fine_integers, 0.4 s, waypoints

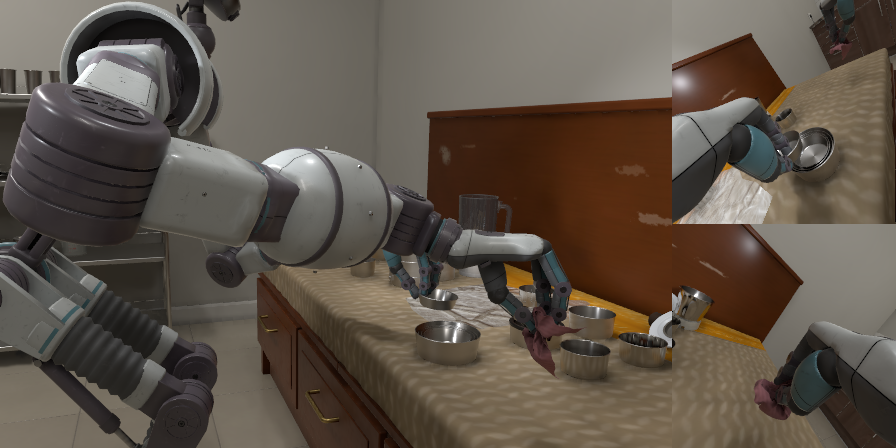R 690 -473 756, 47 -18 -86, 81 -31 51, 0, tips 19 39 152, 29 57 153, 6 58 153. L 629 -51 681, 27 -19 -94, -75 57 -33, 0, tips 22 -49 153, 30 -68 154, 6 -69 155. Base. Camera 278 -1213 1012, 14 98 -16, 99 -14 1
68957,-47277,75590,22040,15147,4085,0,1882,3940,15222,2944,5728,15309,607,5835,15316,62924,-5120,68125,-13170,26403,-4449,0,2210,-4934,15273,3013,-6822,15432,607,-6946,15465,0,0,0

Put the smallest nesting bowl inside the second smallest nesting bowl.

68943,-47290,75595,22040,15127,4089,0,2447,6464,14355,2849,4231,14616,675,5157,14936,64420,-9928,68518,-12398,26926,-4688,0,2410,-7434,14273,2923,-5165,14734,652,-5927,14947,-1,5,-2
